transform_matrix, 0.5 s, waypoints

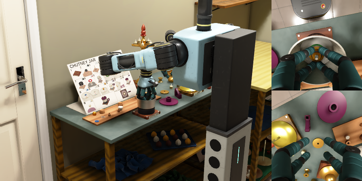R 453 -279 130, 0 0 -100, 38 92 0, 30, tips 18 -23 131, 19 23 131, -19 23 131, -19 -23 131. L 384 1 76, 0 0 -100, 19 98 0, 7, tips 19 11 131, 19 -12 131, -19 -7 131, -19 6 131. Base. Camera -919 1446 887, 64 -67 -36, -73 -69 -1
right matrix: -0.924 0.382 0.001 0.453 0.382 0.924 0.000 -0.279 -0.001 0.001 -1.000 0.130; gripper: 0.030; thumb: 0.018 -0.023 0.131; index: 0.019 0.023 0.131; middle: -0.019 0.023 0.131; ring: -0.019 -0.023 0.131
left matrix: -0.981 0.193 0.001 0.384 0.193 0.981 0.002 0.001 -0.001 0.003 -1.000 0.076; gripper: 0.007; thumb: 0.019 0.011 0.131; index: 0.019 -0.012 0.131; middle: -0.019 -0.007 0.131; ring: -0.019 0.006 0.131
base: 0.000 0.000 0.000

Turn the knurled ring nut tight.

right matrix: -0.924 0.382 0.001 0.453 0.382 0.924 0.001 -0.279 -0.001 0.001 -1.000 0.130; gripper: 0.029; ring: -0.019 -0.022 0.131
left matrix: -0.749 0.662 0.008 0.383 0.662 0.749 0.002 -0.001 -0.005 0.007 -1.000 0.075; gripper: 0.000; thumb: 0.018 0.002 0.128; index: 0.019 0.001 0.126; middle: -0.019 0.003 0.126; ring: -0.019 -0.004 0.126
